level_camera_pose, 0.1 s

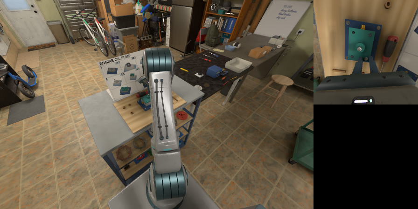R -42 567 696, 0 100 0, -77 0 64, 19. Base. Camera 643, 0 70 71, 100 0 0
R489642424500600500423500564019 B500500500

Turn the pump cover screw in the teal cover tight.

R489642424500600500417500556019
